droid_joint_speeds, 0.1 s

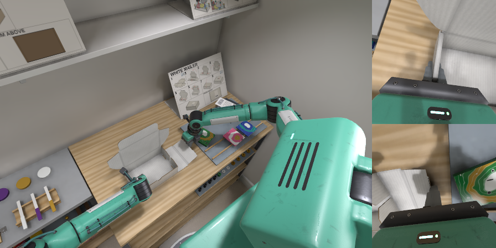R joints 65 45 -94 92 75 -65 46, 573 -239 840, -1 11 -99, 7 -99 -11, 0. L joints 58 36 -100 109 17 -73 96, 550 129 844, 59 3 -80, 6 -100 0, 9. Torso joints 749. Base. Camera 112 206 1799, 48 -42 -77, -58 -81 8

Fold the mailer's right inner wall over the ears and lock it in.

[-0.19, 0.18, 0.33, 0.00, 0.67, 0.35, -0.53, 1.00, 0.00, 0.00, 0.00, 0.00, 0.00, 0.00, 0.00, 1.00, -0.001, 0.000, 0.000, 0.00]
